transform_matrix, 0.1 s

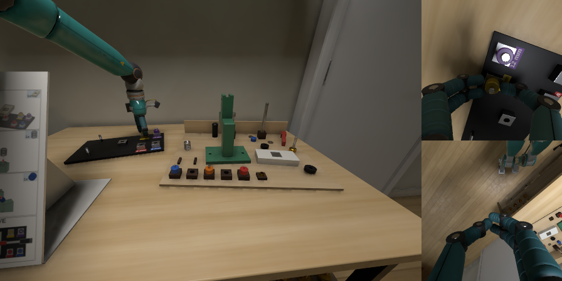R 332 -272 336, 0 1 -100, 0 100 1, 0, tips 0 -7 145, 12 3 146, -12 3 146. L 453 618 27, 2 6 -100, -36 -93 -6, 24, tips 0 21 129, 12 -19 131, -12 -19 131. Base. Head 37 26. Camera 181 55 265, 72 54 -44, 60 -80 0
right matrix: -1.000 -0.003 0.001 0.332 -0.003 1.000 0.006 -0.272 -0.001 0.006 -1.000 0.336; gripper: 0.000; thumb: 0.000 -0.007 0.145; index: 0.012 0.003 0.146; middle: -0.012 0.003 0.146
left matrix: 0.934 -0.357 0.020 0.453 -0.357 -0.932 0.057 0.618 -0.002 -0.061 -0.998 0.027; gripper: 0.024; thumb: 0.000 0.021 0.129; index: 0.012 -0.019 0.131; middle: -0.012 -0.019 0.131
base: 0.000 0.000 0.000
head: 0.644 0.454

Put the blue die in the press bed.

right thumb: 0.000 -0.006 0.145; index: 0.012 0.002 0.146; middle: -0.012 0.002 0.146
left matrix: 0.934 -0.357 0.020 0.454 -0.357 -0.932 0.057 0.618 -0.002 -0.061 -0.998 0.028; gripper: 0.026; thumb: 0.000 0.022 0.129; index: 0.012 -0.021 0.131; middle: -0.012 -0.021 0.131
